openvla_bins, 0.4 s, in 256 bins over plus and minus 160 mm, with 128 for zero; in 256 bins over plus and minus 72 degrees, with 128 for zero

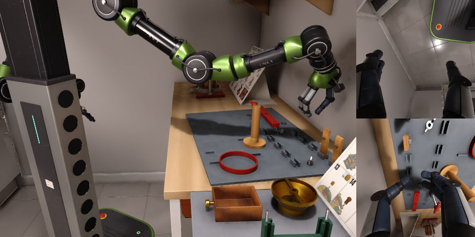R 444 -26 876, -4 86 51, -98 7 -20, 22, tips 0 -20 145, 12 19 147, -12 19 147. L -520 49 1450, 19 79 58, -48 59 -65, 126, tips 0 75 145, 12 -74 147, -12 -74 147. Base. Camera 1339, -4 -93 -36

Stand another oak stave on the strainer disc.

139 143 100 128 135 130 45 128 128 128 128 128 128 128 128 128 128 128 128 128 128 128 255 128 128 128 128 128 128 128 128 128 128 128 128
